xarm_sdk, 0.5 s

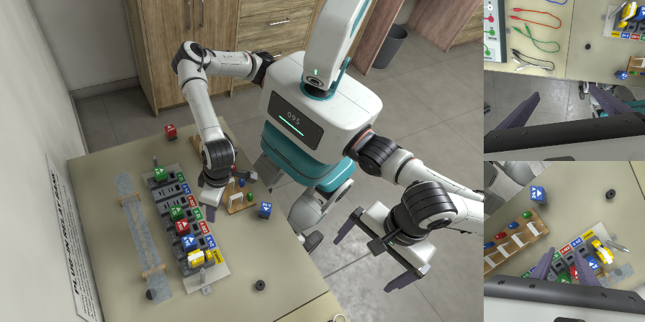R 457 21 127, 1 -1 -100, 85 53 0, 50. L 335 390 278, 0 0 -100, 0 -100 0, 128. Base. Camera 753 350 952, -46 -40 -80, -74 67 10
right.set_servo_cartesian([456.8, 21.3, 127.5, 179.9, 0.5, 121.7])
right.set_gripper_position(331)
left.set_servo_cartesian([335.3, 390.3, 278.1, 179.9, 0.0, 0.1])
left.set_gripper_position(850)
base.move(0.0, 0.0, 0.0)

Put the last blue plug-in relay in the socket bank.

right.set_servo_cartesian([366.0, 60.5, 120.6, 180.0, 0.0, 69.7])
left.set_servo_cartesian([335.2, 390.3, 278.0, 179.9, 0.0, 0.1])
